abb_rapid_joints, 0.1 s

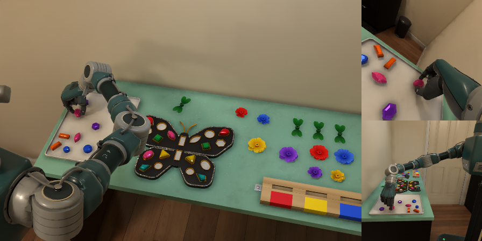R joints 68 -2 -82 52 100 -60 -60, 543 217 808, 0 3 -100, -22 97 3, 11, tips 15 27 125, 16 63 126, 7 44 67, -10 40 58, -21 40 53. Torso joints 666. Base. Camera -218 -618 1967, 57 31 -76, 44 -90 -4
MoveAbsJ [68.5,-1.9,-82.0,52.3,100.4,-59.8,-60.0], vmax, fine, tool0;
g_MoveTo 11.3;
Set_thumb [15.3,26.9,124.5];
Set_index [15.6,62.5,126.0];
Set_middle [6.8,43.9,66.5];
Set_ring [-9.7,40.2,58.4];
Set_little [-21.4,40.3,53.0];
Set_torso [666.4];
Set_base [0.0,0.0,0.0];

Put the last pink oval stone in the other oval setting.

MoveAbsJ [71.0,2.3,-83.9,58.2,102.9,-59.6,-57.7], vmax, fine, tool0;
g_MoveTo 0.0;
Set_thumb [16.1,39.3,121.5];
Set_index [17.2,51.2,122.4];
Set_middle [6.8,43.9,63.5];
Set_ring [-9.8,40.9,56.8];
Set_little [-21.4,41.3,51.0];
Set_base [0.0,-0.1,0.0];
